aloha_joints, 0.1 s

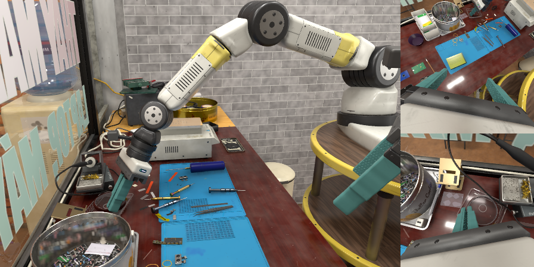R joints -15 67 -15 70 32 17 138, 847 -21 776, 48 16 -86, 39 -92 4, 5. L joints 2 8 -43 129 41 47 59, 434 327 996, 35 -35 -87, -71 -71 0, 110. Camera 717 689 1221, -13 -93 -34, -99 14 -1
[0.038, 0.133, -0.758, 2.254, 0.722, 0.817, 1.027, 1.00, -0.255, 1.177, -0.254, 1.219, 0.555, 0.292, 2.407, 0.05]

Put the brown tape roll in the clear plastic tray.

[0.038, 0.133, -0.758, 2.254, 0.722, 0.817, 1.027, 1.00, -0.256, 1.198, -0.280, 1.164, 0.554, 0.381, 2.437, 0.05]
